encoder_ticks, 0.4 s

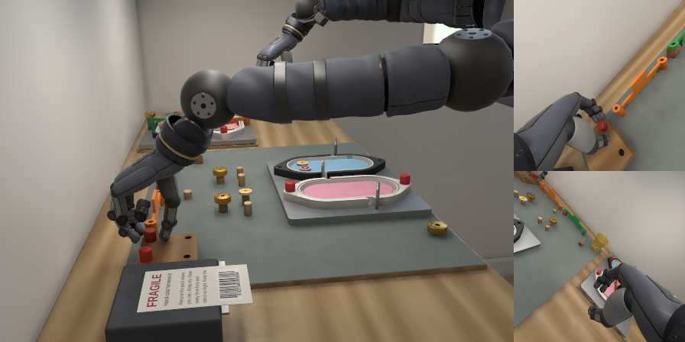R joints 87 81 -86 110 79 -55 18, 519 -371 146, 0 0 -100, 97 26 0, 34, tips 15 22 124, 24 71 126, 6 71 125, -10 40 66, -22 39 60. L joints 78 20 -77 34 78 -48 -2, 782 227 51, 0 0 -100, -97 26 0, 26, tips 15 -26 124, 24 -68 125, 6 -67 125, -10 -40 66, -21 -39 59. Torso joints 637. Base. Camera 682 869 360, -8 -94 -33, -99 10 -3
3040,2968,1066,3305,2948,1419,2253,34,15,22,124,24,71,126,6,71,125,-10,40,66,-22,39,60,2934,2278,1170,2438,2934,1498,2021,26,15,-26,124,24,-68,125,6,-67,125,-10,-40,66,-21,-39,59,637,0,0,2048

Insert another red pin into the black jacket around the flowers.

3040,2967,1066,3304,2948,1418,2253,34,15,22,124,24,71,126,6,71,125,-10,40,65,-21,39,59,2933,2274,1171,2430,2936,1499,2015,12,15,-33,124,24,-61,125,6,-58,125,-10,-40,65,-22,-39,59,637,0,0,2048
